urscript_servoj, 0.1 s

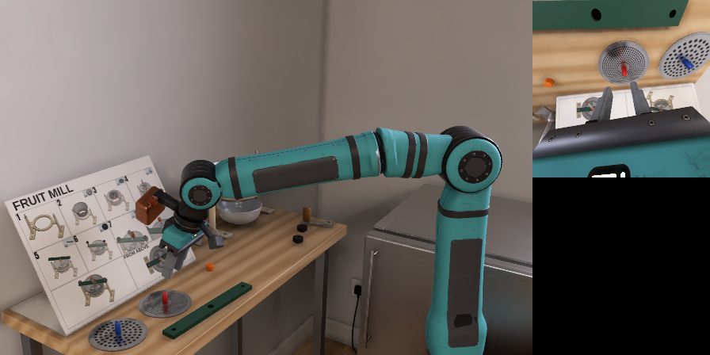R joints -11 -3 103 -11 61 30, 692 83 90, 34 -10 -94, 27 96 0, 32. Camera 319 1207 689, 14 -94 -31, -99 -15 1
servoj([-0.1874, -0.0504, 1.8032, -0.1842, 1.0672, 0.5236])
rq_move(180)

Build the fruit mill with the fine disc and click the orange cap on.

servoj([-0.2221, -0.0354, 1.8367, -0.2494, 1.0295, 0.6998])
